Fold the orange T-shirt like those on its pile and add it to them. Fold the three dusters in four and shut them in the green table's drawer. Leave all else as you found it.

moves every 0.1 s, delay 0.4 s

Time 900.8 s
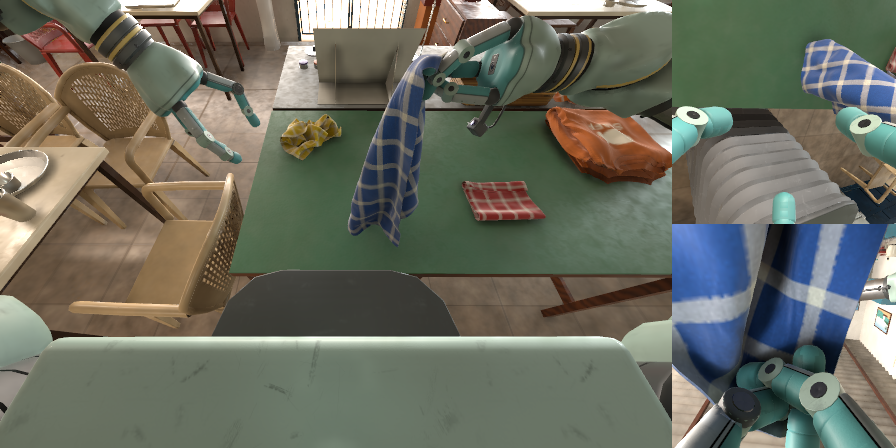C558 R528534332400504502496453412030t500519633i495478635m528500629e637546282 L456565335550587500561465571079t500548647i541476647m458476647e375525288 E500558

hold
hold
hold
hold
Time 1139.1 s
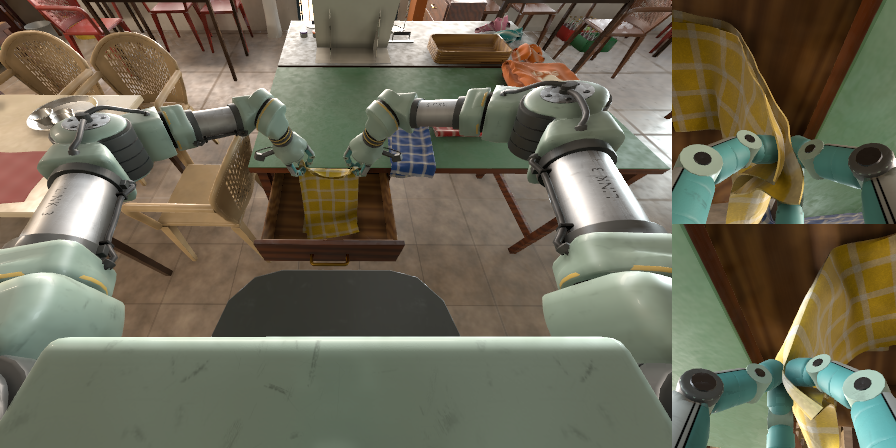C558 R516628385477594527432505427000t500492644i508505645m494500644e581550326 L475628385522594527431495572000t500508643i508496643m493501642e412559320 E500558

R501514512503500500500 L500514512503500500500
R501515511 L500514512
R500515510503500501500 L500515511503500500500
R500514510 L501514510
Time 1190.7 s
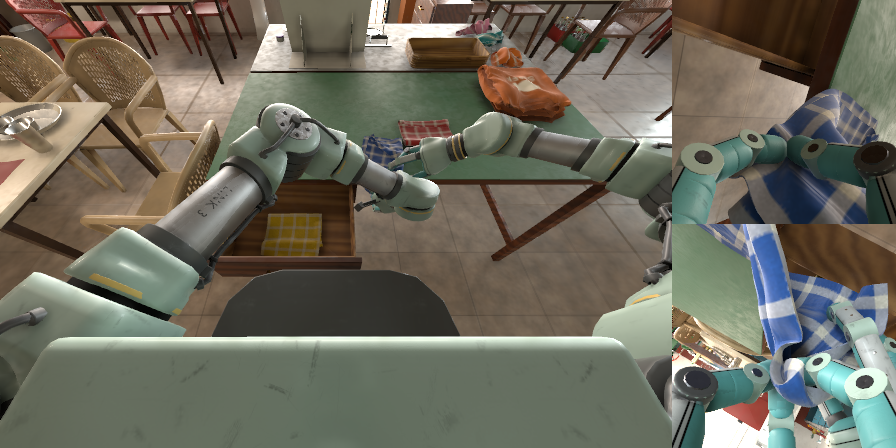C558 R541613367427564523479511403001t500491643i508504643m492502643e624556299 L531635362481573565428445542001t500510642i507498642m493497642e480557322 E500558

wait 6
R499496499 L496494499499503501500
R500493499500500499500 L493489500498506503500
R500488499500501499500 L489482501496511505500
R501485499499501499500 L486477502495514507500
R501484499499502499500 L485474502494516508500
R501484499 L485472503494517509500
R501484499499502499500 L487473502494518509500
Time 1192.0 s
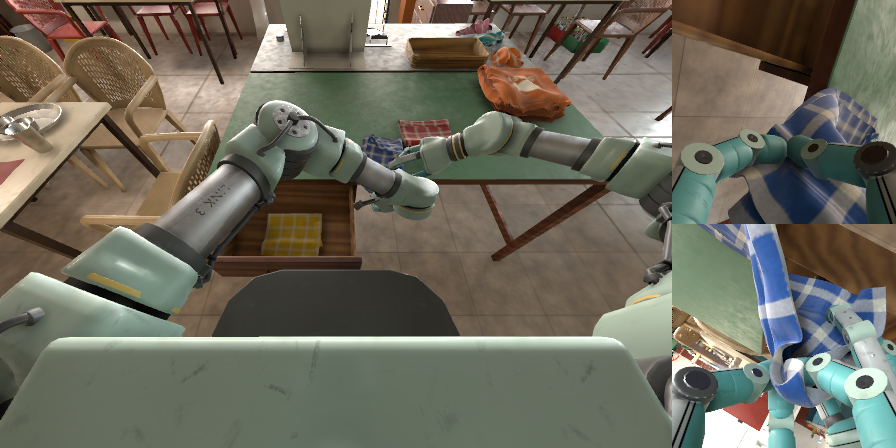C558 R541612367427564523479510403001t500491643i508504643m492502643e624555299 L530633362482574565430444544001t500510642i507498642m493497642e479555322 E500558

R501484499499502498500 L488473502494518509500
R500483499 L490473502495518509500
R500484498499502498500 L491474502495518509500
R500484498500502497500 L491475502496518509500
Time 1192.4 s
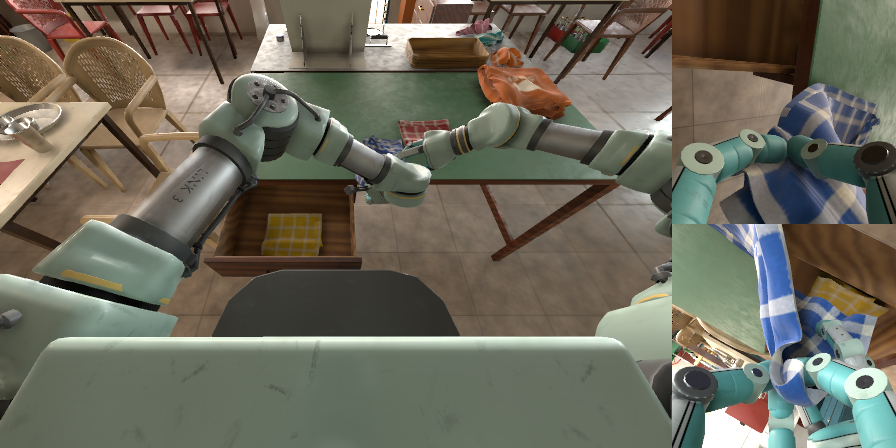C558 R541608368428565524477510403001t500491643i508504643m492502643e625552298 L527626363487576563443442558001t500510642i507498642m493497642e472547325 E500558

R500485498500502497500 L492476501496518509500
R499485499500502497500 L492475502496518509500
R499485498499502497500 L493475502495518509500
R499485498499503497500 L493475502495518509500
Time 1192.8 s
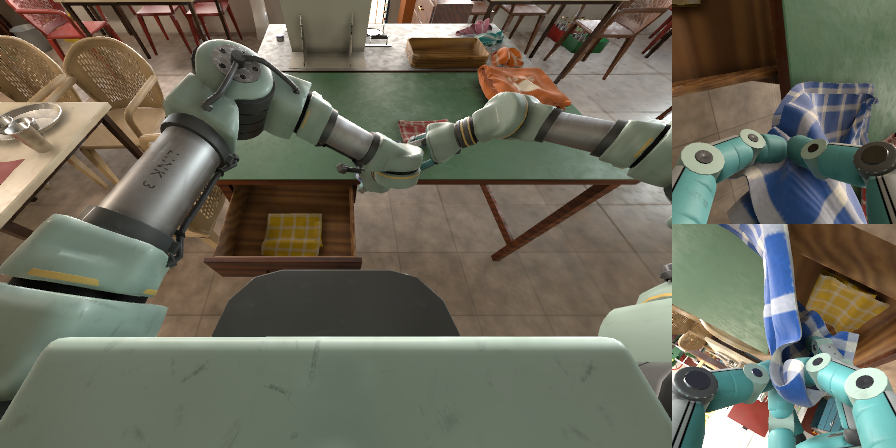C558 R542603368429566525475509404001t500491643i508504643m492502643e625549298 L523618364491579560462441571001t500510642i507498642m493497641e466539326 E500558

R499484499499503497500 L494475501496518509500
R499484499 L495475501496519509500
R499483499500502497500 L496474501496519509500
R500483498500503497500 L497472502496519508500
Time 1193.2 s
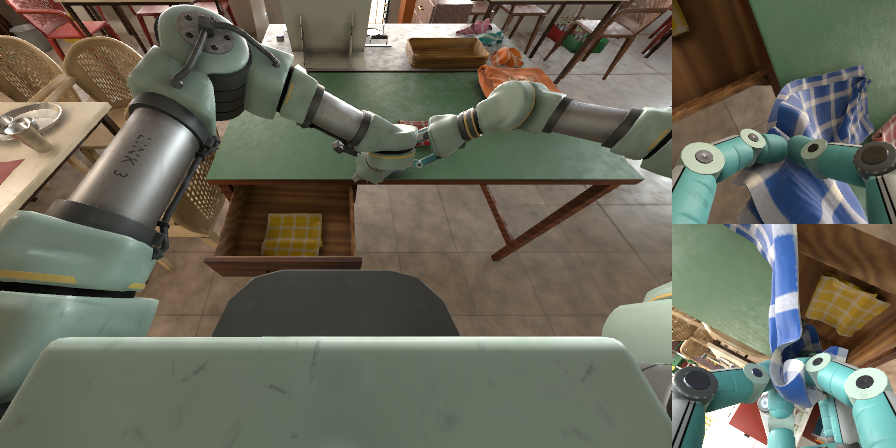C558 R542599368432569526473510404001t500491643i508504643m492502643e625545298 L521611365495581558484442580001t500510642i507499642m493497641e461531326 E500558

R500482498501504497500 L497471502496518508500
R499481498501505497500 L497470501496519507500
R499480498502505497500 L497469501496519507500
R499478498502505497500 L498468501496519507500
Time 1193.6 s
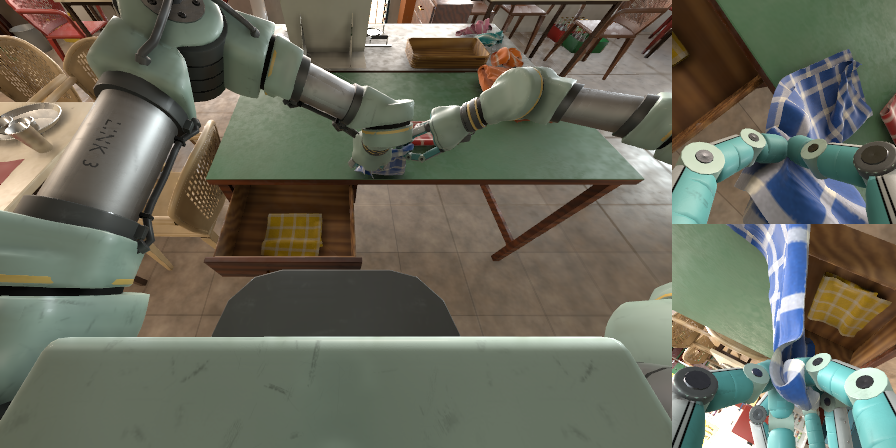C558 R543594368435571527471510405001t500491643i508504643m492502643e625541297 L520603366498584554507446584001t500510642i507499642m493497641e457524325 E500558

R499478498502505497500 L498467502496519507500
R500476498502505497500 L498467501496519507500
R500476498502506497500 L498466501496519507500t500479486
R500475497501505497500e497481498 L498466500496518507500
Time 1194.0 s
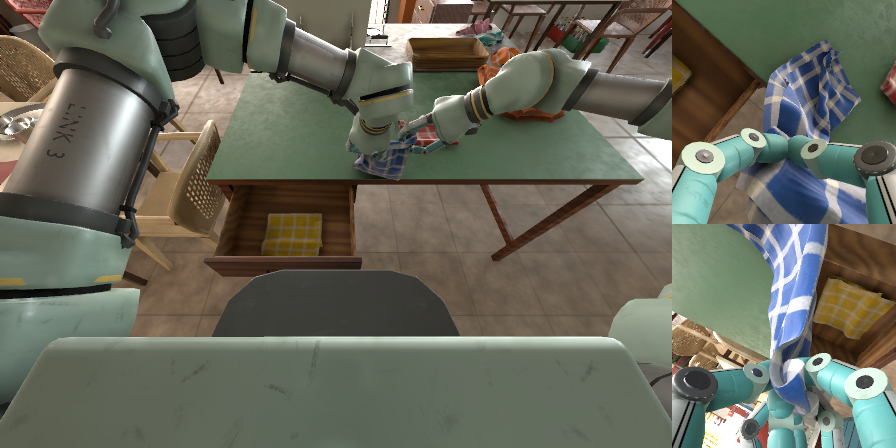C558 R543589368439573531466512407001t500491643i508504643m492502643e625537297 L519594366502586550529452582001t500510642i507499642m493497641e453518323 E500558

R499474497501505497500 L498465500497516506500
R499472497500504497500 L498466499498512504500
R499470497500503497500 L498466499499508502500i472512476
R499469497499503498500 L498467498500506501500
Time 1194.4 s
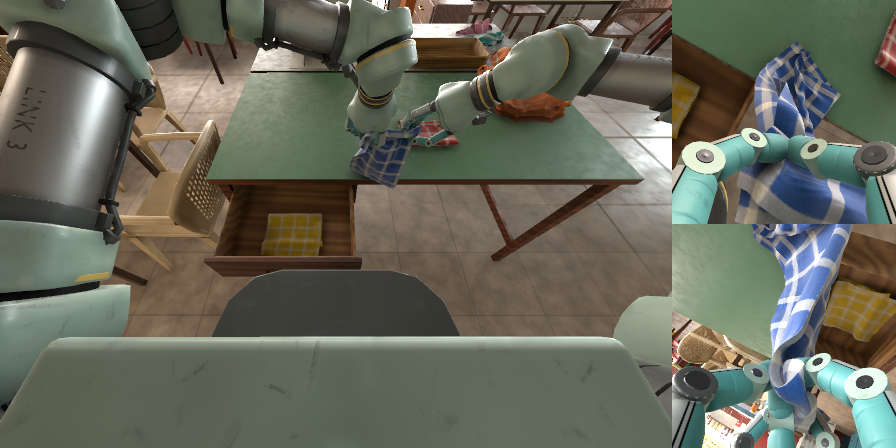C558 R543582368443574536461515409001t500491643i508504643m492502643e625532295 L519584367505589545550459576000t500510642i507500642m493497641e451512321 E500558

R499467497499503498500 L498466498500504501500
R499466496 L498466497501504501500
R499465496499502499500 L499466496501504501500
R499468496499502499500 L499471496
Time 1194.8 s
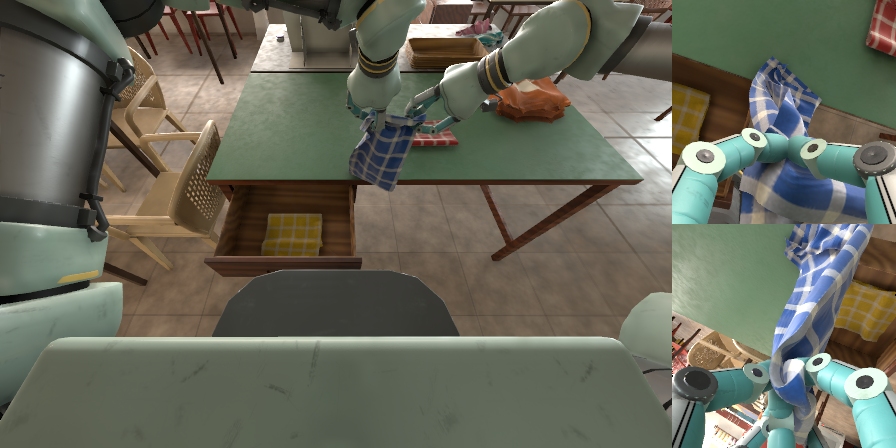C558 R543574367447575539458517411001t500491643i508504643m492502643e624525294 L519573367507591542563464569000t500510642i507500642m493497641e450506318 E500558

R499474497 L498477496500503501500
R499483498499501499500 L498485497
L498492498500501500500
hold
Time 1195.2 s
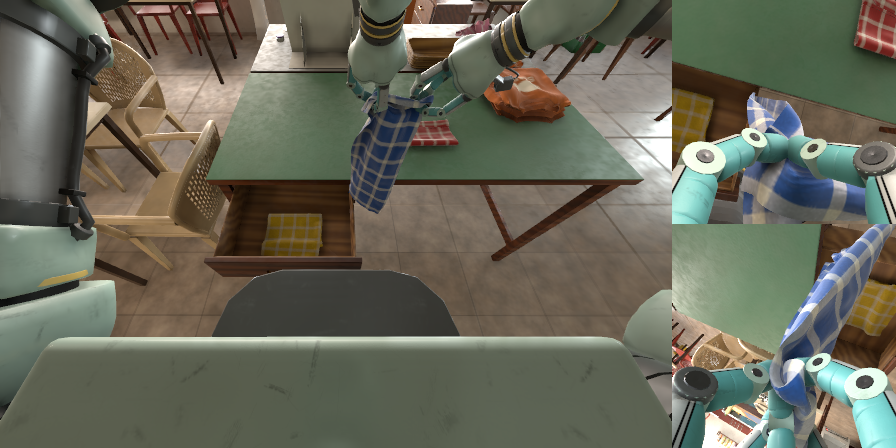C558 R544562366450577540455516412001t500491643i508504643m492502643e623519293 L519561367508590542567464565000t500510642i507500642m493497641e450500315 E500558

hold
R499499498
hold
hold
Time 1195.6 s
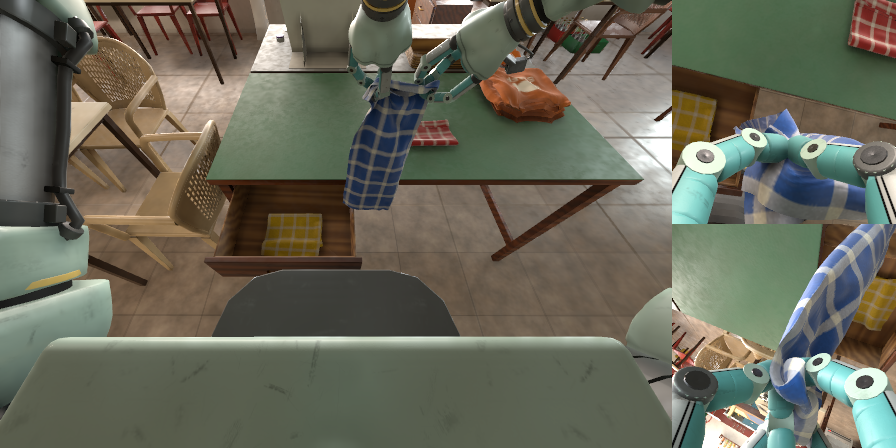C558 R544557366451577540454516413001t500491643i508504643m492502643e622517293 L519557366508591542569465563000t500510642i507500642m493497641e450498314 E500558

hold
hold
hold
hold
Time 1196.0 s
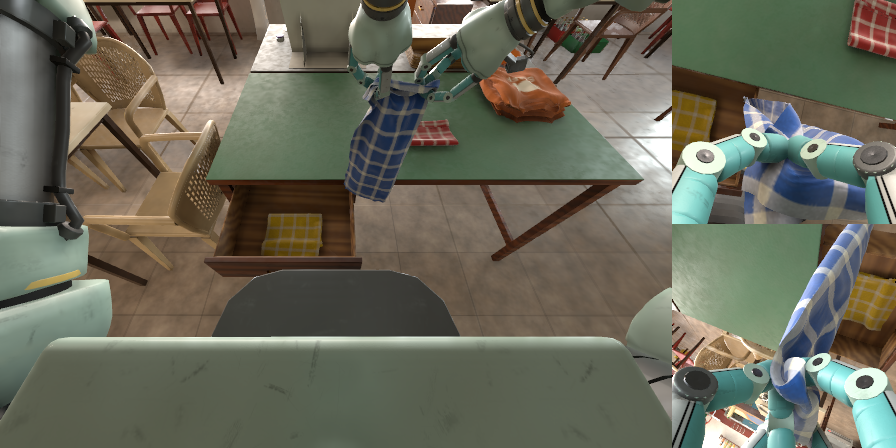C558 R544557366451578540454516413001t500491643i508504643m492502643e622517293 L519557366508591542569465564000t500510642i507500642m493497641e450498313 E500558

hold
hold
hold
hold
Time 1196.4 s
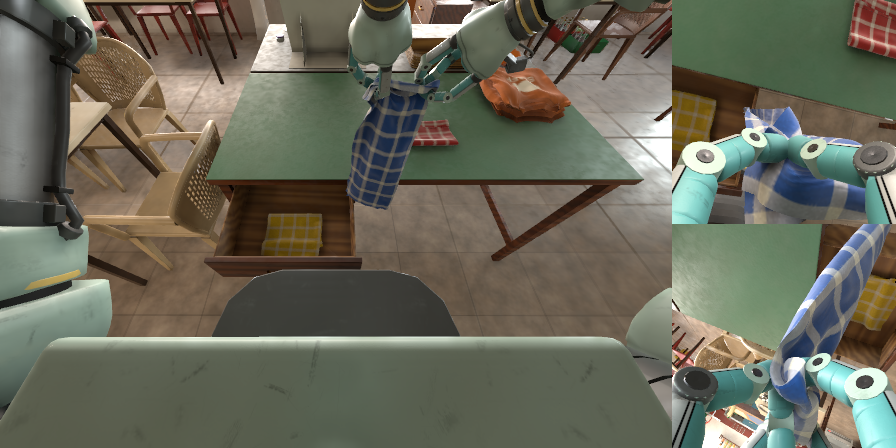C558 R544557366451578540454516413001t500491643i508504643m492502643e622517293 L519557366508591542569465564000t500510642i507500642m493497641e450498314 E500558

hold
hold
hold
hold
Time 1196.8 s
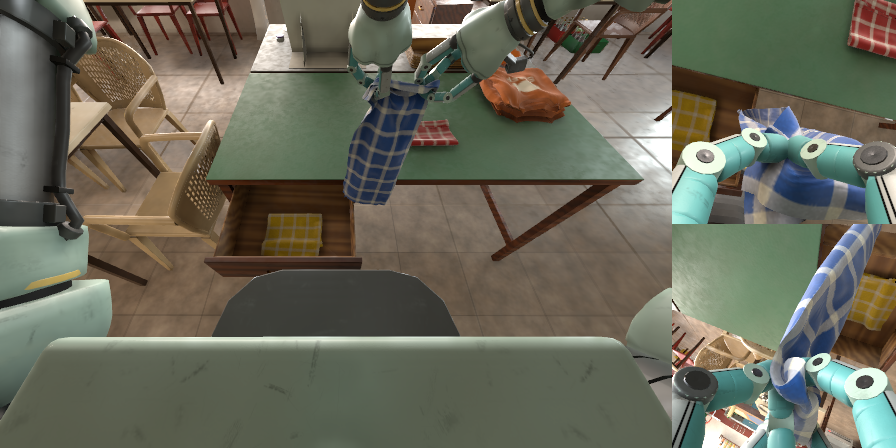C558 R544557366451578540454516413001t500491643i508504643m492502643e622517293 L519557366508591542569465564000t500510642i507500642m493497641e450498314 E500558

hold
hold
hold
hold
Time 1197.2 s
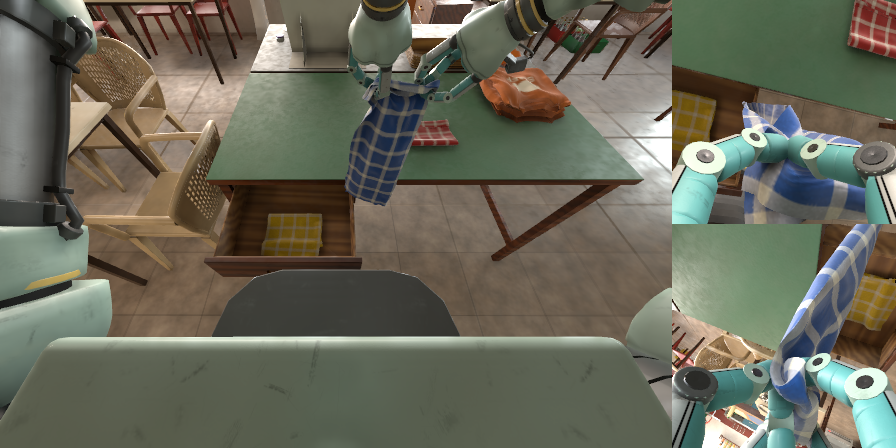C558 R544557366451578540454516413001t500491643i508504643m492502643e622517293 L519557366508591542569465564000t500510642i507500642m493497641e450498314 E500558

hold
hold
hold
hold
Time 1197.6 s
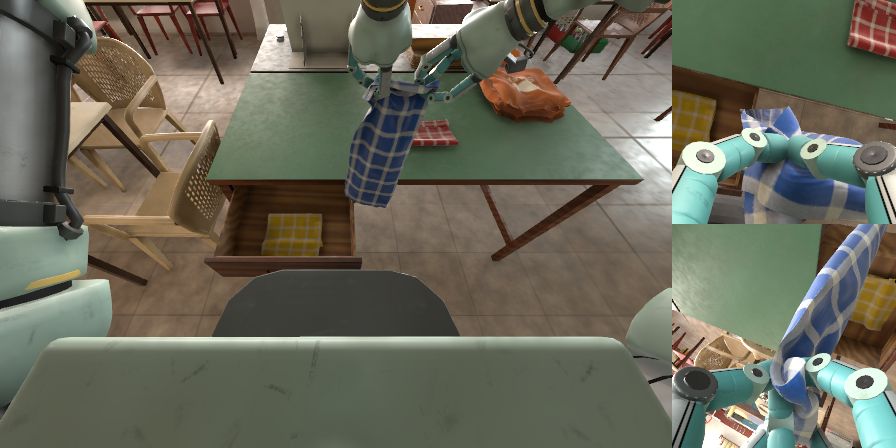C558 R544557366451578540454516413001t500491643i508504643m492502643e622517293 L519557366508591542569465564000t500510642i507500642m493497641e450498314 E500558

hold
hold
hold
hold
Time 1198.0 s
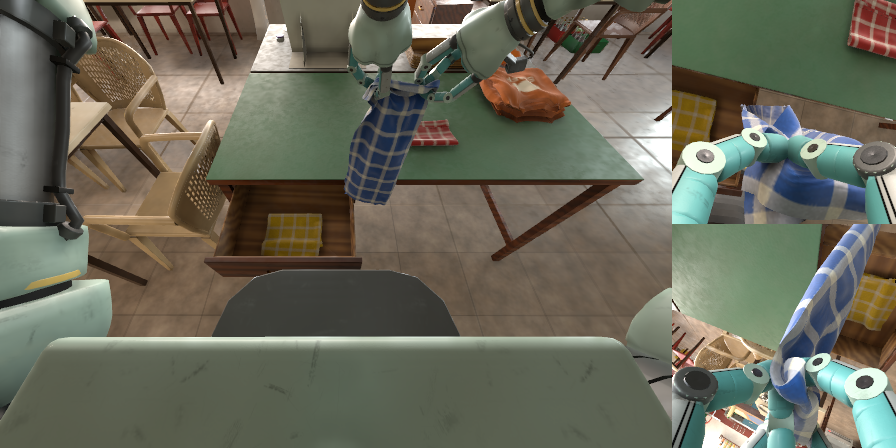C558 R544557366451578540454516413001t500491643i508504643m492502643e622517293 L519557366508591542569465564000t500510642i507500642m493497641e450498314 E500558

hold
hold
hold
hold
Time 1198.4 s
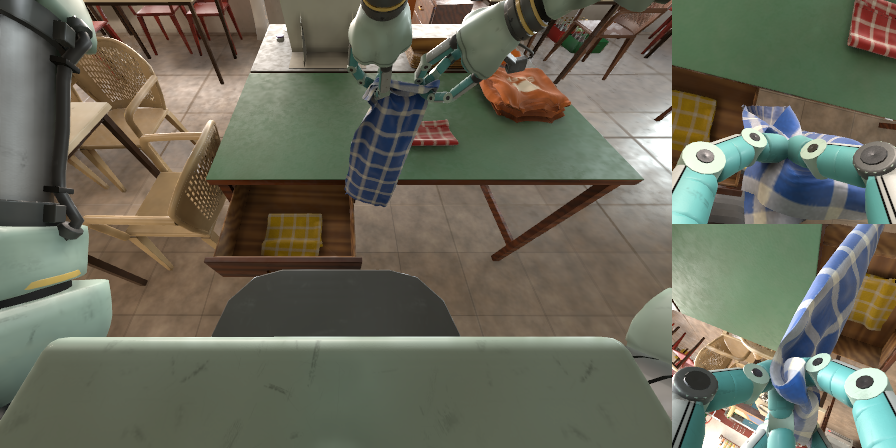C558 R544557366451578540454516413001t500491643i508504643m492502643e622517293 L519557366508591542569465564000t500510642i507500642m493497641e450498314 E500558

hold
hold
hold
hold
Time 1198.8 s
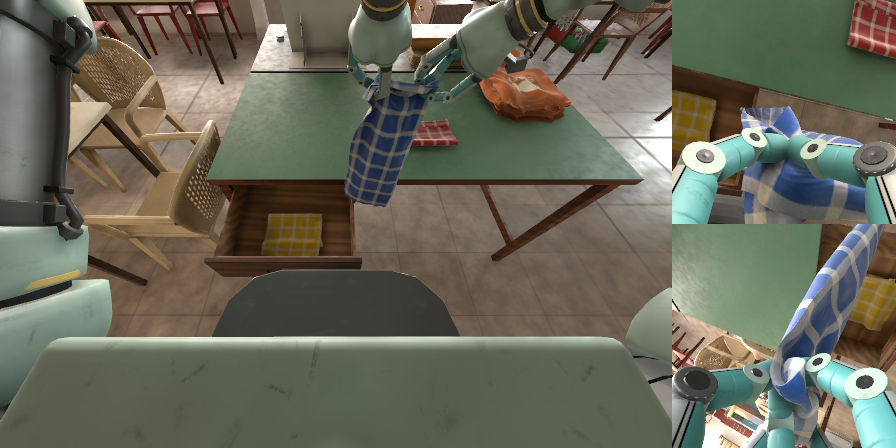C558 R544557366451578540454516413001t500491643i508504643m492502643e622517293 L519557366508591542569465564000t500510642i507500642m493497641e450498314 E500558

hold
hold
hold
hold
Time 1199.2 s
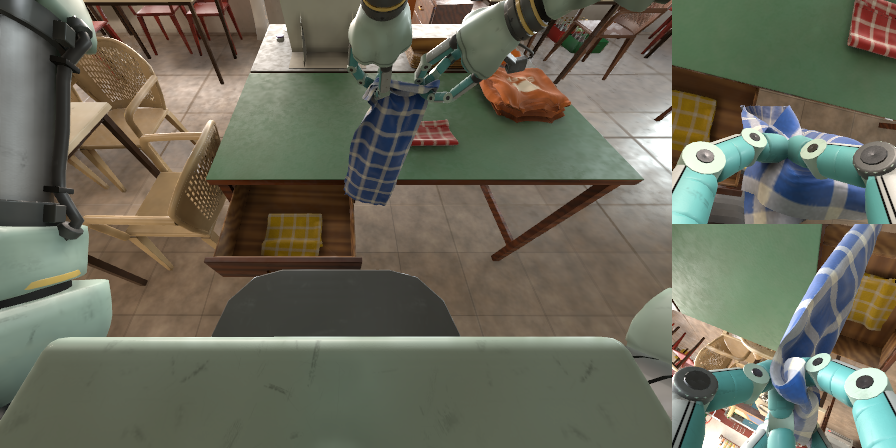C558 R544557366451578540454516413001t500491643i508504643m492502643e622517293 L519557366508591542569465564000t500510642i507500642m493497641e450498314 E500558

hold
hold
hold
hold
hold
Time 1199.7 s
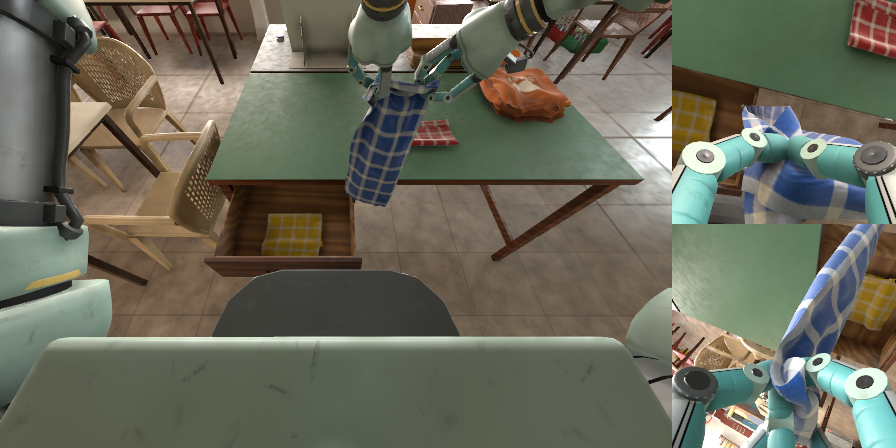C558 R544557366451578540454516413001t500491643i508504643m492502643e622517293 L519557366508591542569465564000t500510642i507500642m493497641e450498314 E500558

hold
R494498497 L493498496
R488499495500499499500 L487498494500499500500
R479499492500498499500 L478498490499498500500
R472499489499498498500 L472498488
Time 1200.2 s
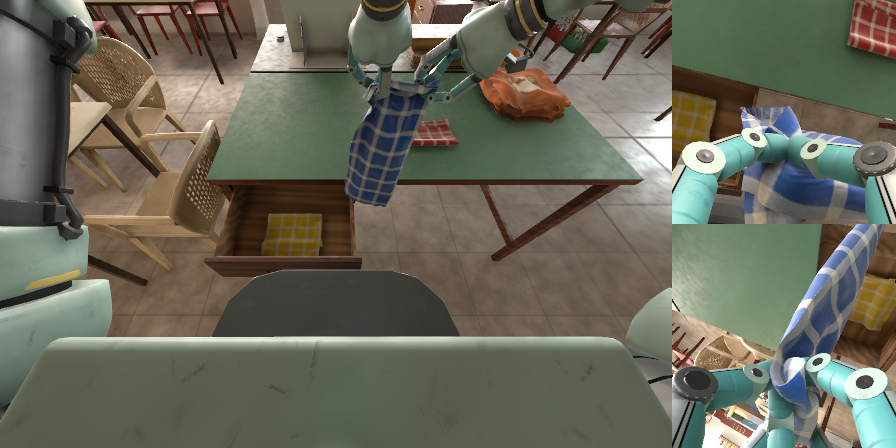C558 R544557366451578540454516413001t500491643i508504643m492502643e622517293 L519557366508591542569465564000t500510642i507500642m493497641e450498314 E500558

R468499487499498498500e484490512 L468499486499498499500
R467499486499498498500e482488512 L467499485499498499500
R467500487499497499500e482489512 L467500484498497500500
R468500487499497499500e482491513 L468500484
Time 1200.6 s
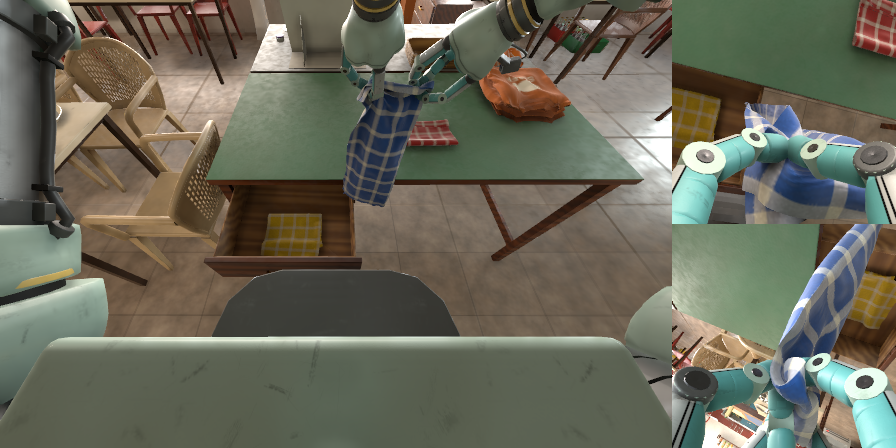C558 R540557365451578539455516412001t500491643i508504643m492502643e621516294 L515557364507591541568465564000t500510642i507500642m493497641e446497313 E500558

R469501487499497499500 L468501485498497500500
R469501487499497499500 L469501485
R469502487499497498500 L469501485499497500500
R469501487499497498500 L470501485499498500500
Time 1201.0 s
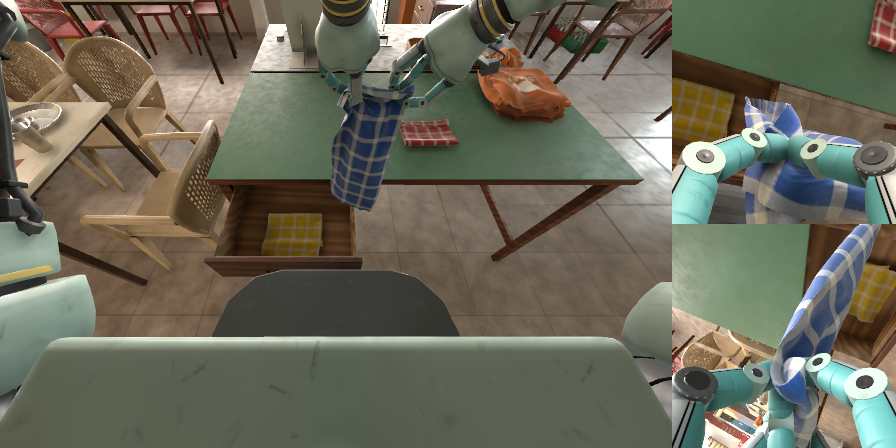C558 R530557361451579537458516411001t500491643i508504643m492502643e616512297 L505557360507591540566466567000t500510642i507500642m493497641e437496311 E500558

R470501487 L470501485498497500500
R471501487498498499500 L471501486
R472502487498497499500 L472502486498497500500
R472503488 L473502486e477500490
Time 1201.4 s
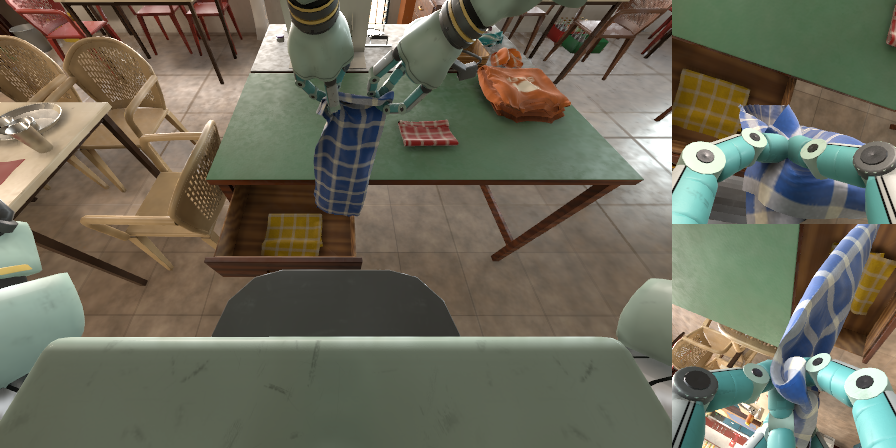C558 R520558357451580534461515409001t500491643i508504643m492502643e610509301 L496558355505592539564466569000t500510642i507500642m493497641e427495309 E500558

R473503488499497499500 L473502485499497500500
R472503487499497499500 L472502485
R472503487499497499500 L472503484499497500500
R472505487499497500500 L472504484499497500500
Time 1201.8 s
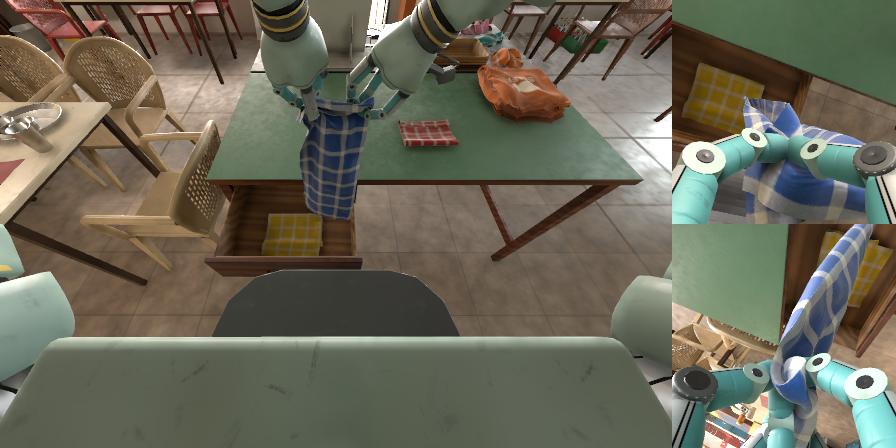C558 R511559353452582531464514408001t500491643i508504643m492502643e604507305 L487559351504592538562468571000t500510642i507500642m493497641e419495306 E500558

R472506487499497500500e477497511 L472505484499497500500
R472507487499497500500 L472506484499497500500
R473507487500497500500 L473506484499497500500
R474508487500496500500 L474507484499497500500
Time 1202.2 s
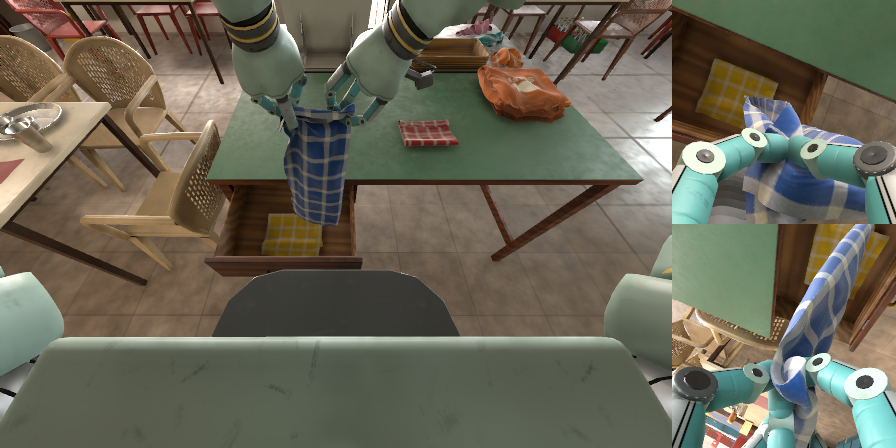C558 R502560349451582529467513407001t500491643i508504643m492502643e597505308 L478560346503593537560468574000t500510642i507500642m493497641e411495302 E500558

R475508487 L475507485499497500500
R477509488499497500500 L477508486499497500500
R479509489499497500500 L479508487499497500500
R481509490499497500500 L482508487499497500500
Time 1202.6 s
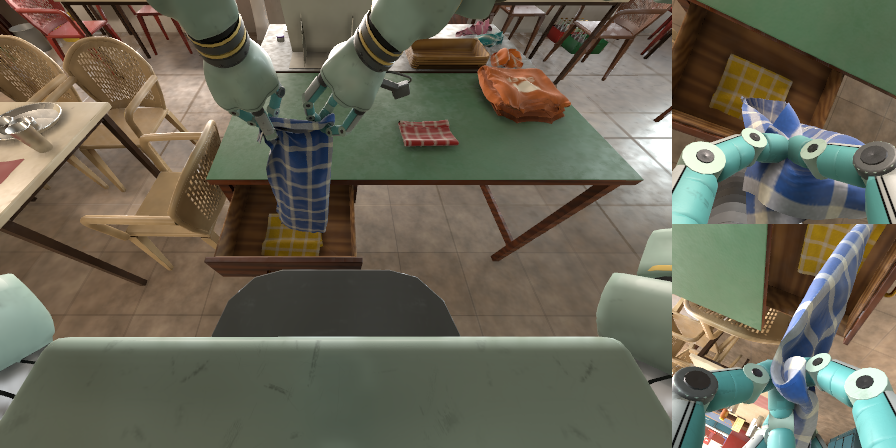C558 R493563346451583527470513405001t500491643i508504643m492502643e590504311 L469563342502593537557469576000t500510642i507500642m493497641e403496298 E500558

R484509491499496500500 L484509488
R487510491 L487509489499498500500
R490511492499497500500 L490510491499498500500
R492511493 L493510492500498500500
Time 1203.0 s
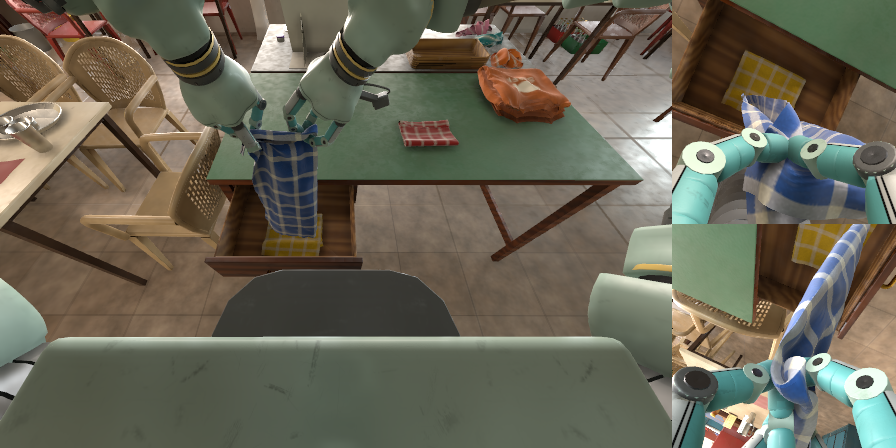C558 R485566342450583524473512404001t500491643i508504643m492502643e584505314 L462566337501593536555470578000t500510642i507500642m493497641e396499294 E500558

R494513494500498500500 L494512493500498500500
R495514495500498500500 L495513493500498500500
R496515495 L495515494
R496516496500498500500 L496516494500499500500
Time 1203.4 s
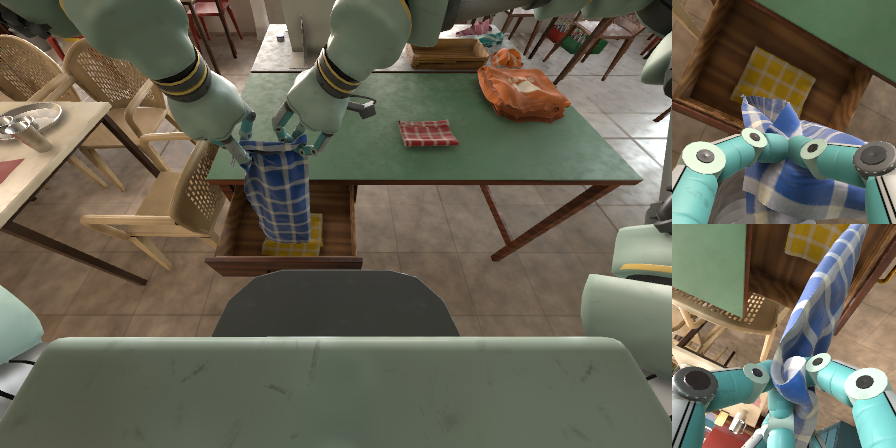C558 R481569340449583522477511403001t500491643i508504643m492502643e580506316 L457569334500594535553470580000t500510642i507500642m493497641e392501292 E500558

R497517496 L497516495500499500500e499507504
R498517497 L498516495500498500500
R499515497501499500500e496507504 L499514496
R500511498 L500512497
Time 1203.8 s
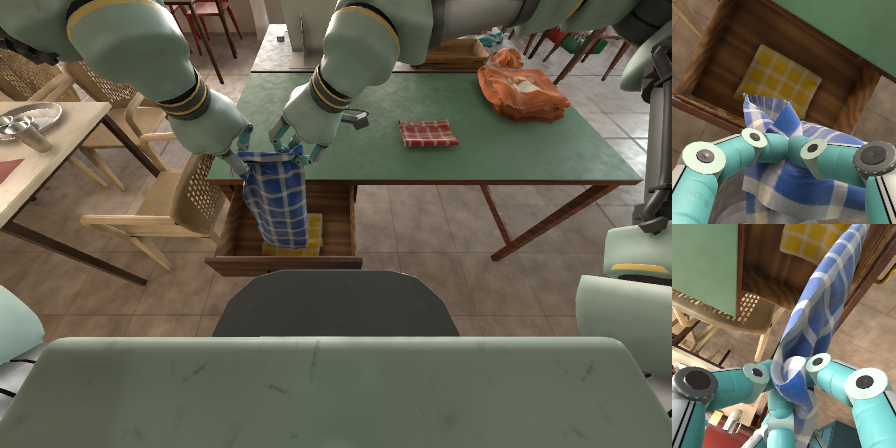C558 R479574338448583521479511403001t500491643i508504643m492502643e577509318 L455574333500594535551470581000t500510642i507500642m493497641e390504292 E500558

R501507498
hold
L501500498
hold
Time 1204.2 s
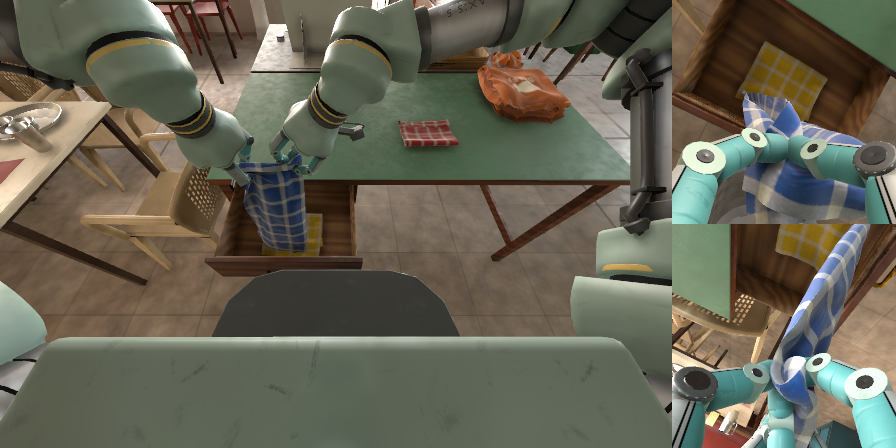C558 R478580338448583520480511403001t500491643i508504643m492502643e576511320 L454580331499594535550470582000t500510642i507500642m493497641e390506293 E500558

hold
hold
hold
hold
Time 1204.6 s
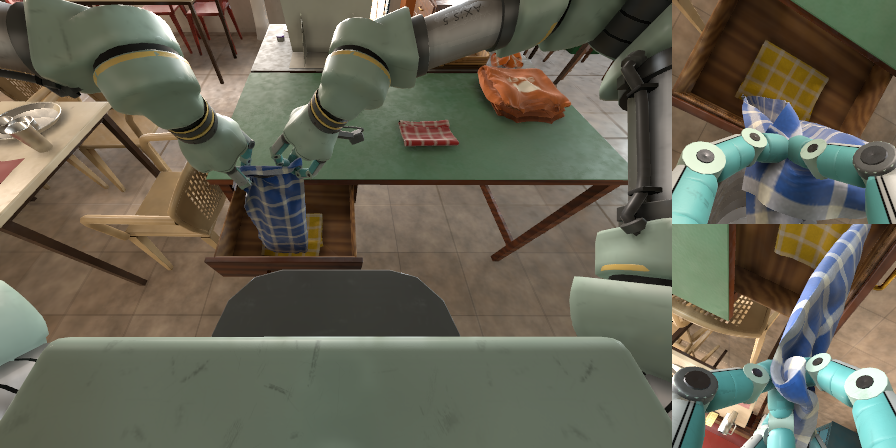C558 R478581338448583520480511403001t500491643i508504643m492502643e575512320 L454581331499594535550470582000t500510642i507500642m493497641e390507294 E500558

hold
hold
hold
hold
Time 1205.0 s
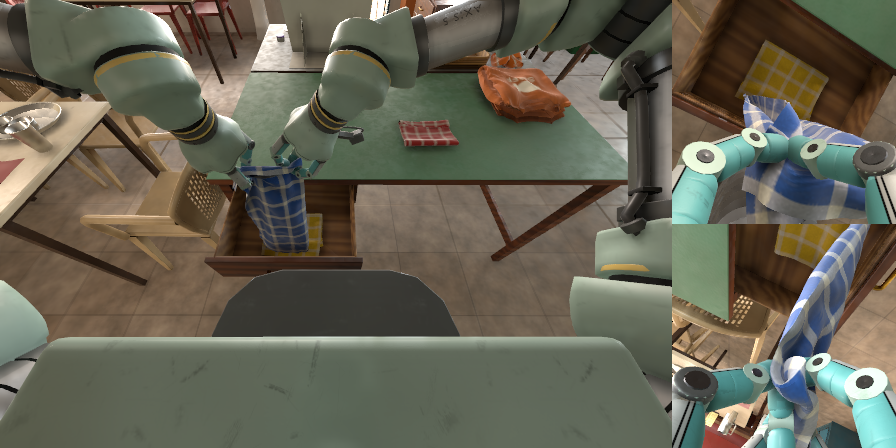C558 R478581337448583520480511403001t500491643i508504643m492502643e575512320 L454581331499594535550470582000t500510642i507500642m493497641e390507294 E500558

hold
hold
hold
hold
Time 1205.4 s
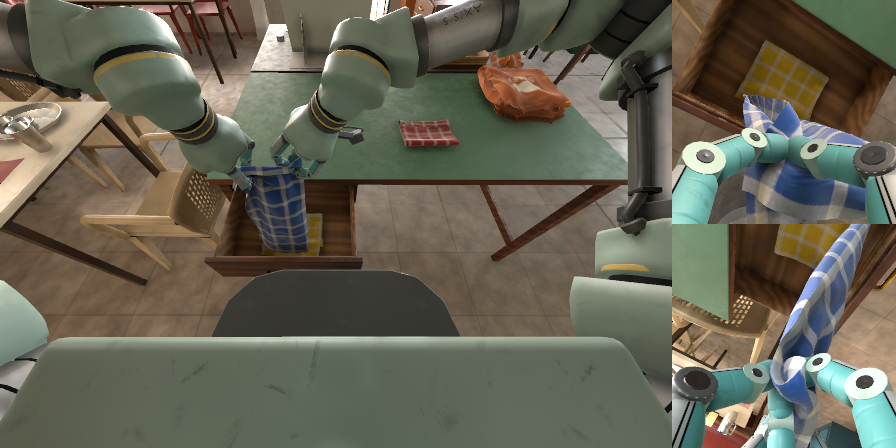C558 R478581338448583520480511403001t500491643i508504643m492502643e575512320 L454581331499594535550470582000t500510642i507500642m493497641e390507294 E500558

R502502500 L501502500
R502506502 L501506502
R503512505500501500500 L502511506500501500500
R503515507 L502514509
R503517509500502500500 L501516511500502500500
R502516511500502500500 L501516513500502500500
R502515513500502500500 L500515514500502500500
R501514514500502500500 L500514516500502500500
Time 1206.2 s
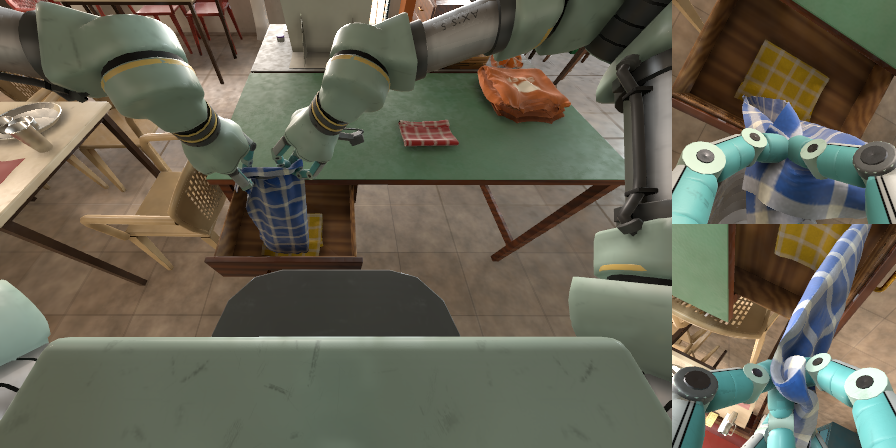C558 R478583338448583520480511403001t500491643i508504643m492502643e575513321 L455583332499594535550470582000t500510642i507500642m493497641e390508295 E500558

R501514514500502500500 L500513516501503500500
R501514515500502500500 L500513517
R501514515500503500500 L500513517501503500500
R501514515501503500500 L500514517
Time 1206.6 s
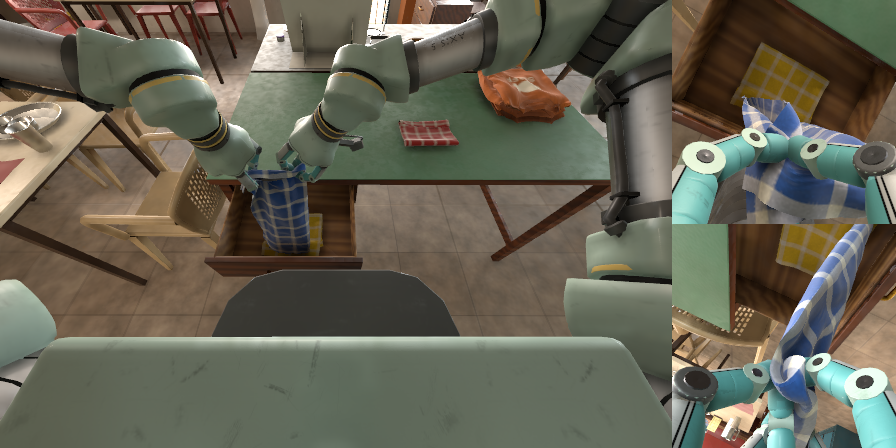C558 R478588342449583521478511403001t500491643i508504643m492502643e575517322 L455589336500594534551471581000t500510642i507500642m493497641e391512298 E500558

R501514514501503500500e494510504 L500514516501503500500
R501514514501503500500 L500514516501503500500
R501514513501503500500 L500513516501503500500
R501514513501503500500 L500513516501503500500e505509508
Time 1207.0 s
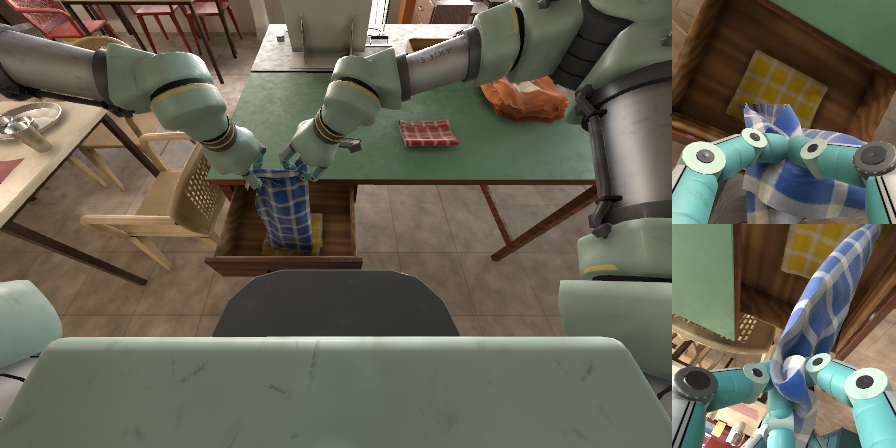C558 R478593347449583522476511404001t500491643i508504643m492502643e574522324 L454593342501594535554470579000t500510642i507500642m493497641e391515301 E500558

R501514513501503500500 L500514516501503500500
R501514514501503500500 L499514516
R501514514501503500500 L499514516501502500500
R501514514501503500500 L499514516501502500500
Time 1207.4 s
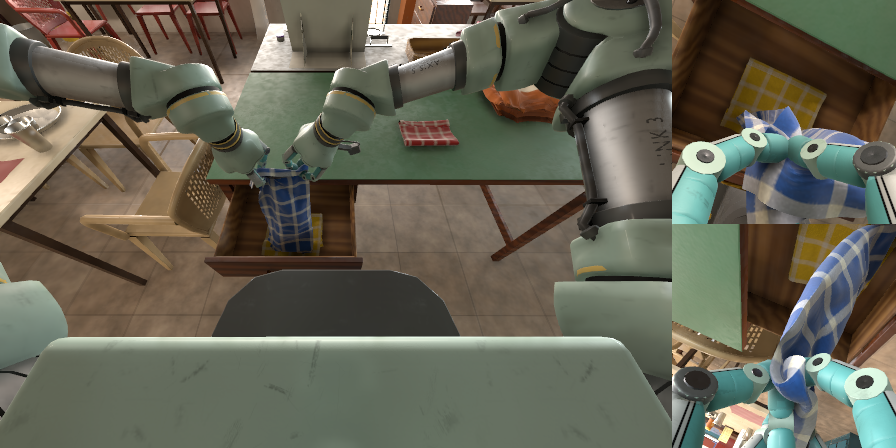C558 R478598352450583524472511405001t500491643i508504643m492502643e572524325 L454598348502594535556470577000t500510642i507500642m493497641e392519303 E500558

R501515513501503500500 L500514515501503500500
R501514514 L500514515
R501514513501502500500 L500514516502502500500
R501514514501502500500 L500514516502502500500
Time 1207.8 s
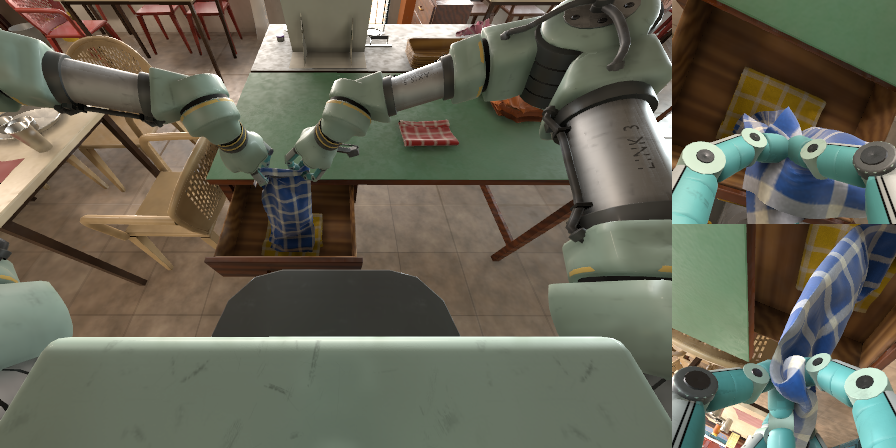C558 R478603357451583527469512406001t500491643i508504643m492502643e571529326 L454604354503593536558469575000t500510642i507500642m493497641e393522305 E500558

R501514514502503500500 L500514516
R501515514 L500514515501502500500
R501514514502502501500 L500514515501502500500
R501515513501502501500 L499514516501502500500
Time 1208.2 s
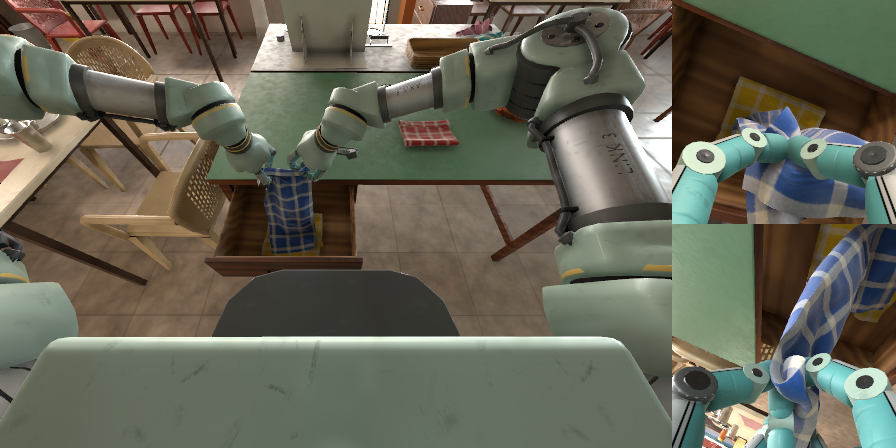C558 R478609362452583529467513407001t500491643i508504643m492502643e569533328 L454609359504593536560469574000t500510642i507500642m493497641e394526307 E500558

R501515513501503500500 L500514516501502500500
R501514513501503500500e491512502 L500514515501502500500
R501512511 L500512512501502500500
R501509509 L500509509
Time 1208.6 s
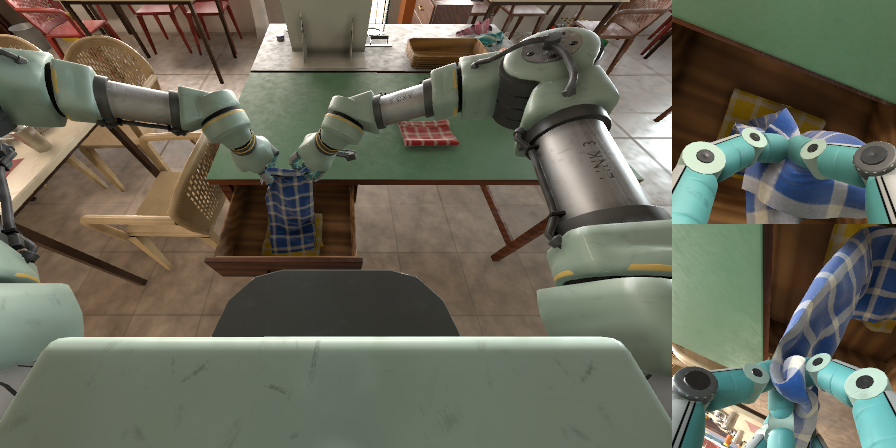C558 R477614368452582531464514408001t500491643i508504643m492502643e567539329 L453614365504593538562468572000t500510642i507500642m493497641e396531310 E500558

R501505505501501500500 L500504506501501500500
L501501502
hold
hold
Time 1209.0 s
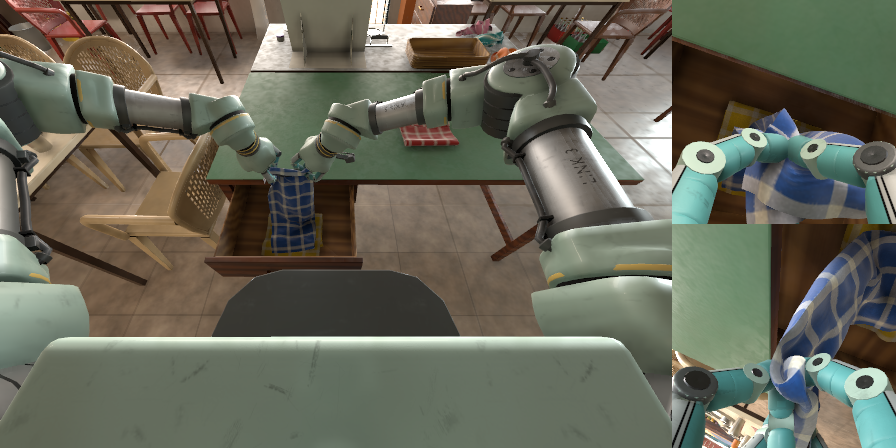C558 R477619372453582533462515409001t500491643i508504643m492502643e565541329 L453619370505592538564467570000t500510642i507500642m493497641e397534311 E500558

hold
hold
R501501501 L500501501
R501503503 L500503503501500500500
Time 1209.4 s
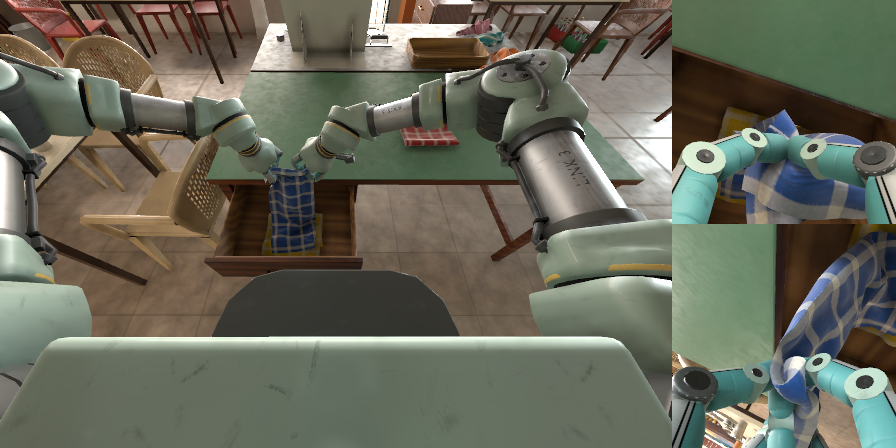C558 R477620374453581534461515409001t500491643i508504643m492502643e565543329 L453620372505592539564467569000t500510642i507500642m493497641e398535312 E500558

R500507507501500500500 L499507507
R500510509 L499509510502500500500
R499512511 L499511512
R499512512502500500500 L499512512
R499512512 L499512512502500500500
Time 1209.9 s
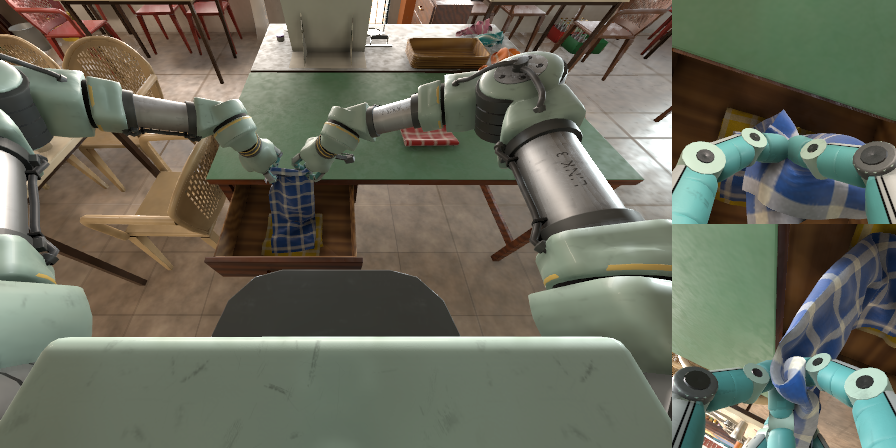C558 R477621375453581534461516409001t500491643i508504643m492502643e564543329 L453621373505592539564467569000t500510642i507500642m493497641e398536312 E500558

R499512512502501501500 L498512512e508511506
R499513512 L498512512502500500500e510510507
R499513512502501500500 L498512513e509511506
R498512513 L497512513502500500500
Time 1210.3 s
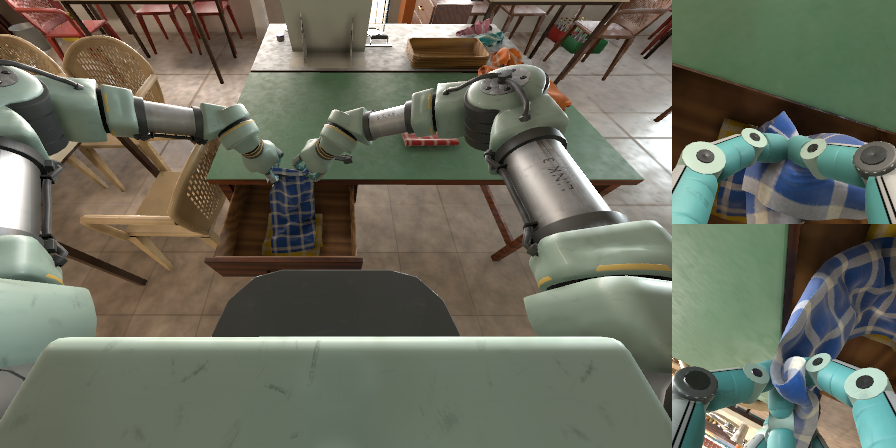C558 R476625379453581535461517409001t500491643i508504643m492502643e562547329 L452625377505591540564466569000t500510642i507500642m493497641e399539314 E500558

R498512514 L497512514
R498511514502500500500 L496511514
R498512512 L497512512501500501500
R499513507 L498513508
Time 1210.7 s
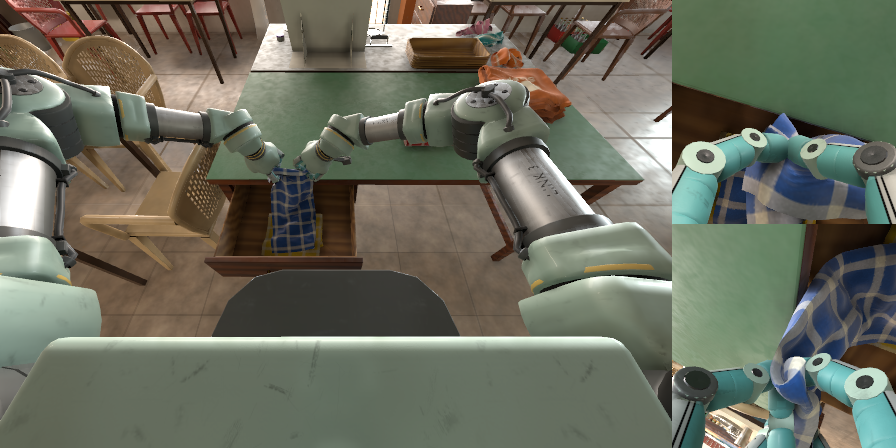C558 R476630383453580537460518410001t500491643i508504643m492502643e560552329 L452630381505591542564465568000t500510642i507500642m493497641e402542315 E500558

R500514503 L499513503
R501513498 L500513499501500500500
R501510496 L500510496
R501506495 L500506496
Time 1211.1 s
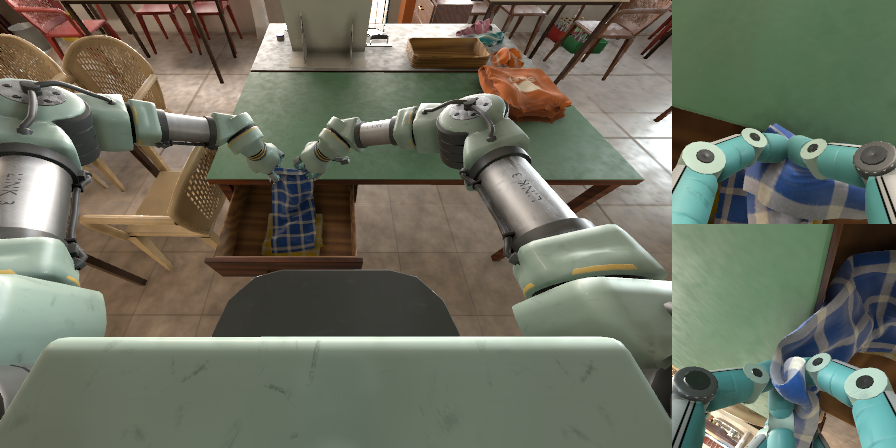C558 R474634388453580538461519410001t500491643i508504643m492502643e556557329 L450634386505590543564464568000t500510642i507500642m493497641e404546316 E500558

hold
hold
R502499498
hold
